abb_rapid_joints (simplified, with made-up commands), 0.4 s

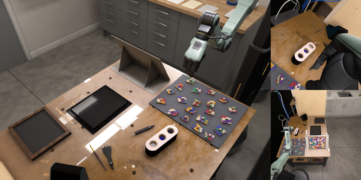R joints -102 47 94 5 -104 -5, -95 667 318, 0 0 -100, -33 94 0, 17, tips 20 31 149, 21 81 150, 8 52 90, -13 48 80. Torso joints 705. Base. Camera -640 1410 1027, 59 -41 -69, -57 -82 0
MoveAbsJ [-101.8,46.6,93.9,4.6,-103.7,-5.0], v10, fine, tool0;
g_MoveTo 17.1;
Set_thumb [19.8,30.7,148.9];
Set_index [20.6,81.5,150.1];
Set_middle [8.0,52.3,90.0];
Set_ring [-13.2,48.3,80.0];
Set_torso [705.0];
Set_base [0.0,0.0,0.0];

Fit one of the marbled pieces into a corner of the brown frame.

MoveAbsJ [-106.6,45.6,84.6,16.4,-96.2,-21.4], v300, fine, tool0;
g_MoveTo 17.5;
Set_thumb [19.7,30.8,148.9];
Set_index [20.4,81.6,150.0];
Set_middle [8.0,52.3,90.5];
Set_ring [-13.2,48.3,80.1];
Set_base [0.1,0.0,0.0];
